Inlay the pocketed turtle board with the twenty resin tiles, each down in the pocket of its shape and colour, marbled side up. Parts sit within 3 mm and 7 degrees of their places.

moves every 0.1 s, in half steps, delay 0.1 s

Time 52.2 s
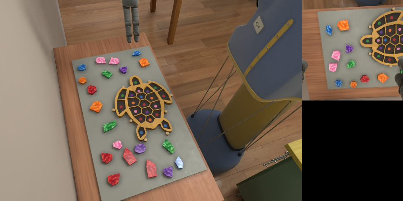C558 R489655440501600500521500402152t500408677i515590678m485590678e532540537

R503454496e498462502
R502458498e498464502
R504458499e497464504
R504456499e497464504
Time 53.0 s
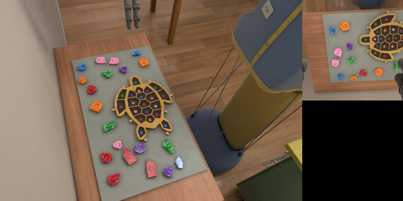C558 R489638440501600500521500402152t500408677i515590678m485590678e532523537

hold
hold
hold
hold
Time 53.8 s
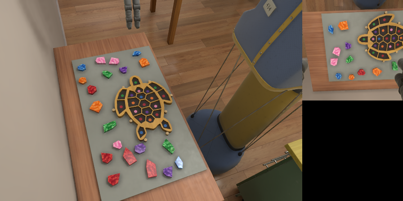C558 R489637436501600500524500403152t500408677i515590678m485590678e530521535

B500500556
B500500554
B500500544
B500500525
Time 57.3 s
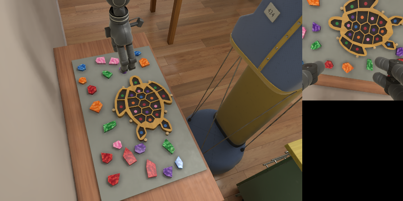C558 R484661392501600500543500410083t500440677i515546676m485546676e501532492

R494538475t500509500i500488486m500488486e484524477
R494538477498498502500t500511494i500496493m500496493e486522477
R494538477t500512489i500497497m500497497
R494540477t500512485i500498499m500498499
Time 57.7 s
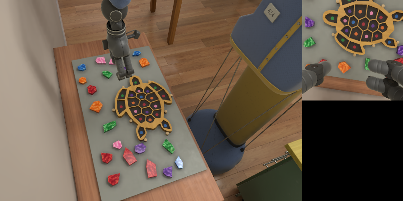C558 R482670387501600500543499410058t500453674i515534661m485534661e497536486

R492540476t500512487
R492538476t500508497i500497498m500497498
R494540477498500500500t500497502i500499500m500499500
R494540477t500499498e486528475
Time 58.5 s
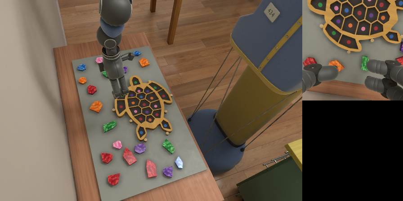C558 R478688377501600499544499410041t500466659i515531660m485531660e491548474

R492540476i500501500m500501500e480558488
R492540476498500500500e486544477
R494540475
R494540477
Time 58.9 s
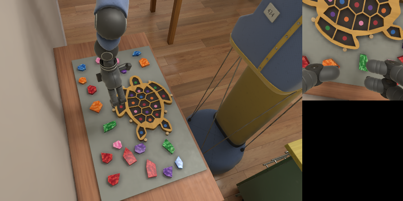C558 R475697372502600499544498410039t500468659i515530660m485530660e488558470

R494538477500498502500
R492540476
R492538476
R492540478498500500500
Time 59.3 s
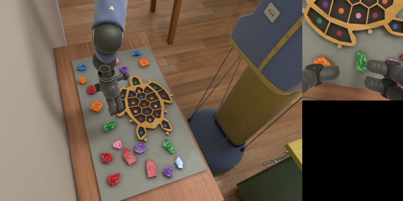C558 R473705367501600499545498411039t500468659i515530660m485530660e486564464

R492538476e495532473
R494538477
R494528475500498502500
R494520477
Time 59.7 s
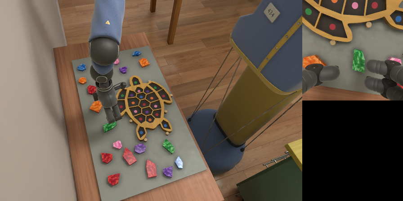C558 R471714363502600498545497411039t500468659i515530660m485530660e485570458

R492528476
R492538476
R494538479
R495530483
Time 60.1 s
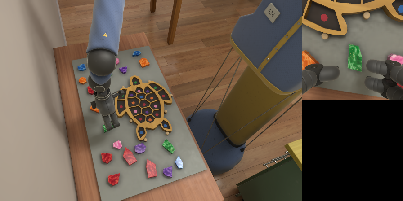C558 R469721358502600498546498411039t500468659i515530660m485530660e485576452

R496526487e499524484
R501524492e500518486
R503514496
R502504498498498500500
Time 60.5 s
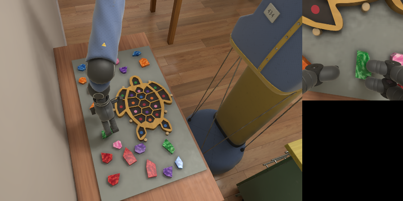C558 R468727356502600498546497411039t500468659i515530660m485530660e485580448

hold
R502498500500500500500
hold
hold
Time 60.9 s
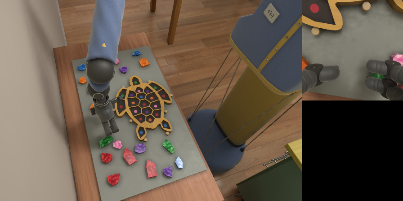C558 R468727356502600497547497412039t500468659i515530660m485530660e484581448

R501498484
R498500467
R493506438
R488510419
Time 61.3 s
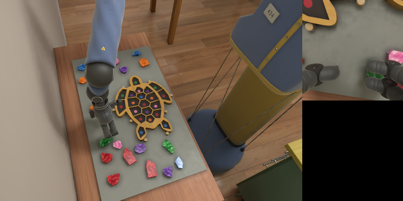C558 R467728351502600498546497412039t500468659i515530660m485530660e485582445

R493508428e515522427
R498502457
R501496484
hold
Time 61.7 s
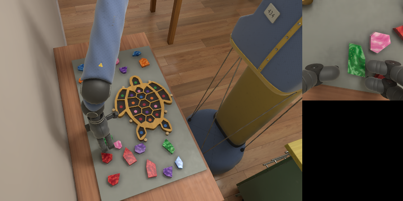C558 R465730339502600498546497411039t500468659i515530660m485530660e487585432

R502496500500500502500
hold
R503500496500498502500t500503500i500497500m500497500
R507508493500492500500t500503498i500498499m500498499
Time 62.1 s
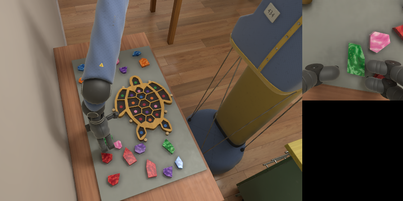C558 R465730339501600498547497412039t500468659i515530660m485530660e488585432

R510516490500488500500t500503500i500497500m500497500
R510522492500490500500t500503499i500498499m500498499
R507524495t500500501i500499501m500499501
R504520499t500502499i500498499m500498499
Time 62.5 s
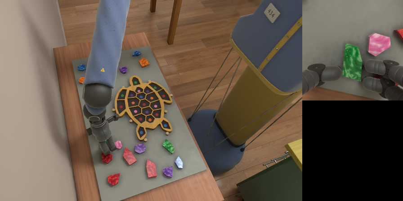C558 R466734337502600498552497415033t500472658i515527659m485527659e488587430

R502512498t500499501i500500501m500500501
Rt500499500
hold
hold
hold
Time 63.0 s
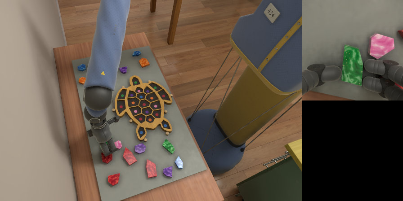C558 R467736337502600498552497415034t500471658i515527660m485527660e488589429

hold
R504496499
R504494499
hold
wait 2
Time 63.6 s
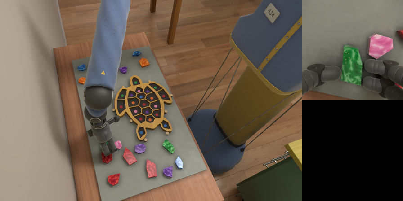C558 R467736337502600498552497415034t500471658i515527660m485527660e488589429

R502500500
R502500500500498500500
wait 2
Rt500504500i500495500m500495500
Rt500505500
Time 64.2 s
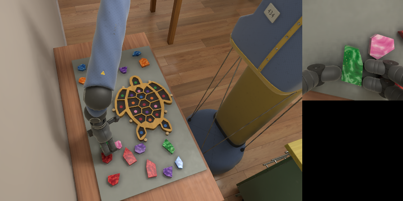C558 R467736337502600498553497415034t500471658i515527660m485527660e488589429

Ri500495500m500495500
Rt500499500i500499499m500499499
Rt500501499i500498499m500498499
Rt500502498i500498498m500497498
Ri500498499m500498499
R502486498t500503499i500497499m500497499
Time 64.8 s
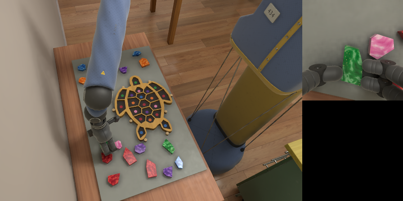C558 R467736337502600498553497415028t500473658i515524660m485524660e488589429

R506470501500498500500
R514458515500490500500e500464510
R527454533502478500500t500504499i500497499m500497499e497458526
R547460555502462500500e488476557
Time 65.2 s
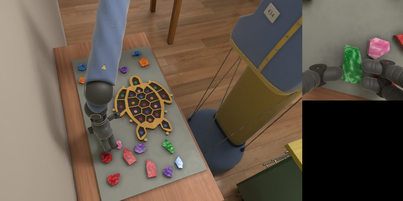C558 R468731339502600498557497418026t500474658i515523660m485523660e488585431

R562470576500446500500e482484578
R569484593500436500500e486472579
R576492599500430498500e492470570
R581500602502428498500e490494579
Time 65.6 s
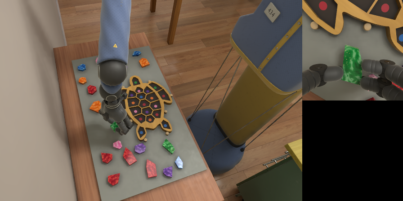C558 R481725355502600498585498447026t500474659i515523660m485523660e485577446

R579498601502428498500e492494580
R579500603502428498500e491512586
R579496601502430498500e492518590
R581498604502428498500e493532596
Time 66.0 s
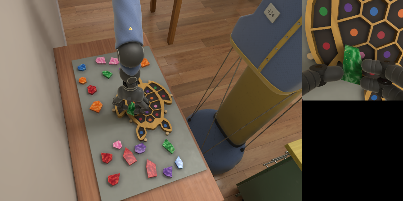C558 R497725377502600500600498496026t500474659i515523660m485523660e484575463

R581500602502428498500e496530591
R581502602502428498500e500540593
R578502599502430500500e503532586
R569506590502438500500e505514564
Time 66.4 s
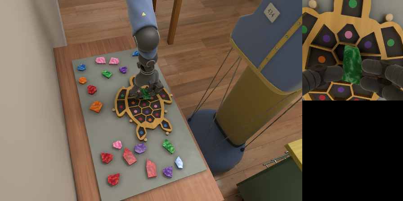C558 R513726399502600501588497547026t500474659i515523660m485523660e483581483

R558506573502448500500e504520556
R543512552502462498500e504544558
R527512533502476498500e503542541
R512506514
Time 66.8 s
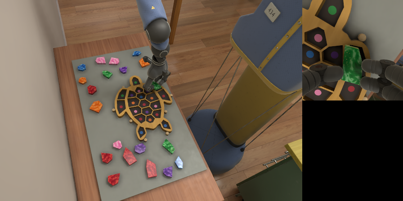C558 R524728413502600502568497574026t500474659i515523660m485523660e484587495

R506498503
hold
hold
R502498498500500500500
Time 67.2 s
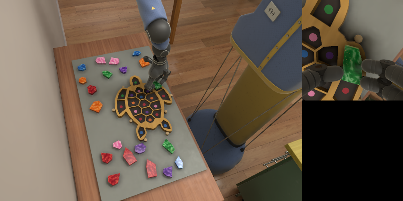C558 R525728414502600503566497575026t500474659i515523660m485523660e484589497

R505500497
R509504495500498498500
R509506495t500504498i500496499m500498500
R505506497
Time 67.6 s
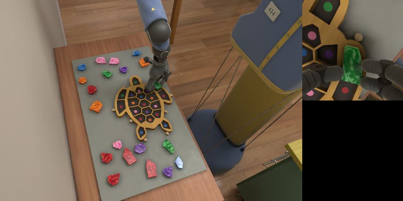C558 R526729414503600503565496576026t500474659i515523660m485523660e484590496

R502508498498500500500
R502508498
R504508499
R504508499
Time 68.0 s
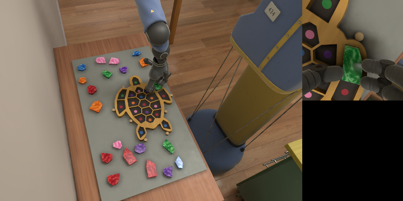C558 R526731413503600502565496576026t500474659i515523660m485523660e484592497

R502506498
R502502498
hold
hold
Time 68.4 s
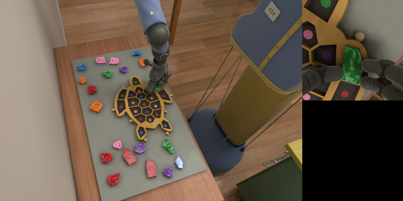C558 R526733413503600502565496576026t500474659i515523660m485523661e484593496

Rt500502499i500498499m500499500
R502494498t500501500i500499500m500499500
R502484498t500499500i500501500m500502500
R500474500t500497500i500503500m500503500
R490468508500496500500t500495500i500505500m500505500
R476468520502492500500t500489501i500512501m500511501
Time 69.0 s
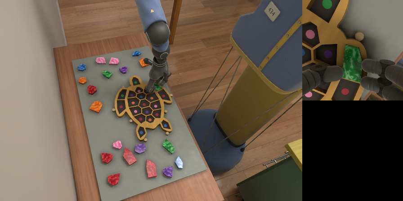C558 R526730413503600502565496576028t500473659i515523660m485525661e484591497

R453476536502486500500t500491501e514474557
R434486549500480500500t500494501e521476575
R418494561500476500500e527492590
R413496566500474502500e532520603
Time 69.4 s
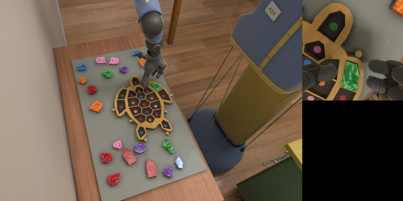C558 R516726420503600503558496582048t500463660i515534661m485534661e487586508

R411496567500474502500e535522602
R413498568502474502500e532514583
R411496565502474502500e529500566
R412496563502474502500e527496556
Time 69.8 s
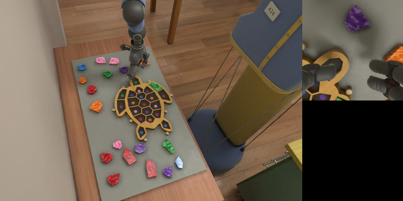C558 R498726435503600503541496591050t500463660i515535661m485535662e494588527

R412500563500474502500e526498549
R413506566500474502500e527516554
R422512559502476502500e522534547
R436520550502480502500e515530531
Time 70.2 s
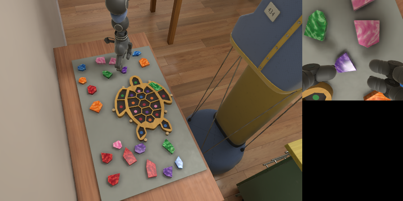C558 R479726449502600503523497597050t500463660i515535661m485535662e500588539

R456524533502486502500
R472526519502492502500
R491528506500496502500
R500526502
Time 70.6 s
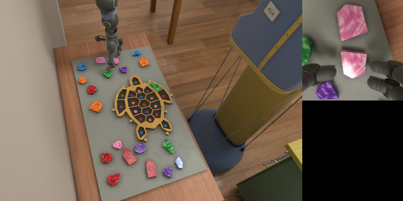C558 R468732457502600504512496599050t500463660i515535661m485535662e501593542

R504514501
R502502498
hold
hold
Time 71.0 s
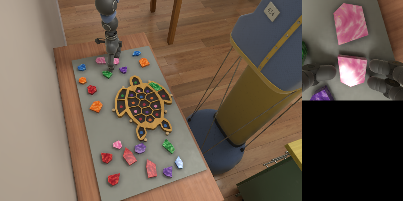C558 R467736457501600503511496599050t500463660i515535661m485535662e501595542

R502498498500502502500t500505499i500496499m500496499
R504498499502504502500t500506499i500495499m500495499
R504498499t500505499
Rt500504499i500494499m500496499
Rt500506500i500495500m500494500
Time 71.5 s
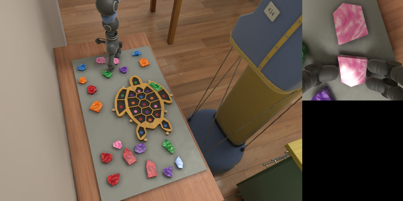C558 R468736457500600504513496599041t500468659i515531660m485531661e501595541

Rt500501500i500499500
Rt500501499i500499499m500499499
Rt500503498i500497498m500498498
hold
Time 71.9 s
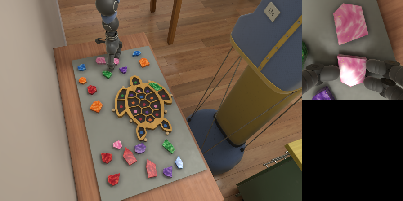C558 R468736457500600504513496599038t500468659i515529660m485529661e501595541

R502496498t500504498
R502484498i500498500
R505470497500502500500
R513458486498514500500t500504499i500497500m500498500
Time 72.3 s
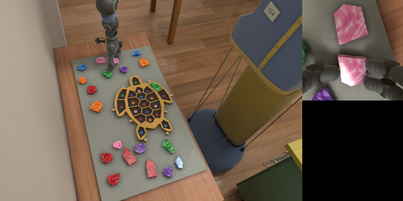C558 R467734457500600504513496599037t500469658i515529660m485529660e501594542

R525456474500528500500
R541460454500550500500e489492480
R552468436500568500500e482498466
R557482429500576500500e477504457
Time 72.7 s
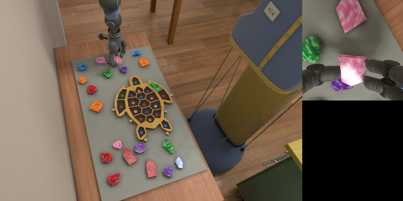C558 R473726450501600503539497592037t500470659i515529661m485529660e501592541

R560494427500578500500e477514459
R559498431498578498500e479518458
R557498433498578498500e479518456
R559498431500578500500i500496498m500497499
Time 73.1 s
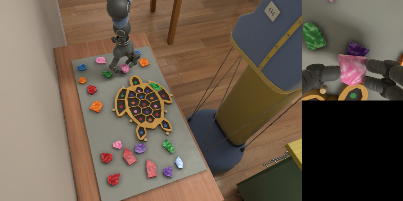C558 R485725435502600502582497557037t500470659i515529661m485529660e496593532

R559498429500578500500
R559498429498578500500
R559498429498578500500e480518450
R559498431498578500500e481516446
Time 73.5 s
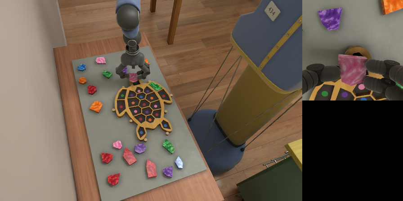C558 R496725421503600501600497504037t500470659i515529660m485529660e491598521

R559498429498578500500
R557498431500578498500
R559498431500578498500e483522434
R559498431498576500500e486518430
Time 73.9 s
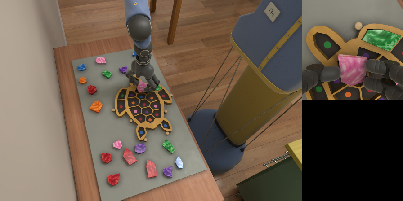C558 R508725406503600499587497450037t500470659i515529660m485529660e486601507

R559500429498578500500
R557504431500576500500e486506418
R552506436500570500500e489490413
R543510451500554500500e494498432
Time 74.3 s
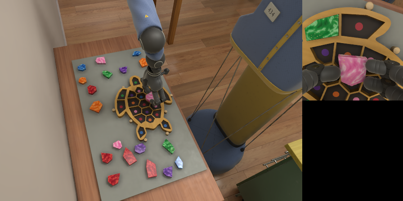C558 R519726392501600498548498412037t500470659i515529660m485529660e483604490

R530510469498538500500e498510467
R517506485498522500500e500512490
Re502508500
R502498498
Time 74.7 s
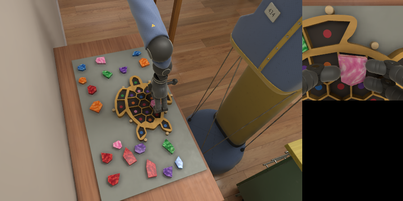C558 R525728386501600498525498403037t500470659i515529660m485529660e482604479

hold
hold
hold
hold
R502502500498500500500
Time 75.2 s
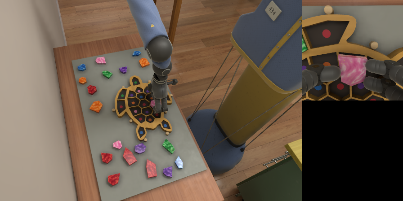C558 R524729386501600497525497403037t500470659i515529660m485529660e482604479

R502506500496502497500
R502508500
R502506500498500500500
R502506498
